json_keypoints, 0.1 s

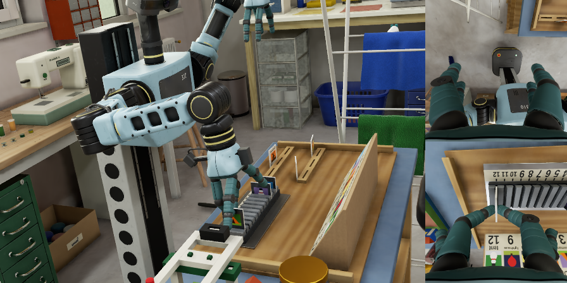R 518 -515 84, 18 -2 -98, 3 100 -1, 0, tips 19 -7 130, 19 7 130, -19 92 115, -19 -92 115. L 341 161 310, 0 0 -100, 0 -100 0, 112, tips 19 66 131, 19 -66 131, -19 -66 131, -19 66 131. Base. Camera 891 -1329 560, -43 84 -35, 90 41 -12
{"right": {"points": [496.1, -512.8, 201.7, 517.3, -524.8, 83.8, 517.9, -504.8, 83.5], "thumb": [18.5, -6.6, 130.1], "index": [18.6, 7.4, 130.1], "middle": [-18.6, 91.8, 115.0], "ring": [-18.6, -91.9, 115.0]}, "left": {"points": [340.9, 161.3, 429.9, 340.7, 95.5, 309.9, 340.7, 227.2, 310.0], "thumb": [18.6, 66.1, 131.0], "index": [18.6, -66.1, 131.0], "middle": [-18.6, -66.1, 131.0], "ring": [-18.6, 66.1, 131.0]}, "base": [0.0, 0.0, 0.000]}

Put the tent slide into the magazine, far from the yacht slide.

{"right": {"points": [495.6, -512.4, 196.4, 517.7, -524.5, 78.7, 518.3, -504.6, 78.4], "thumb": [18.5, 2.3, 126.2], "index": [18.6, -5.3, 123.9], "middle": [-18.6, 91.2, 115.7], "ring": [-18.6, -91.2, 115.7]}, "left": {"points": [340.8, 161.3, 429.9, 340.8, 95.4, 309.9, 340.8, 227.1, 309.9]}, "base": [-0.1, 0.2, 0.000]}
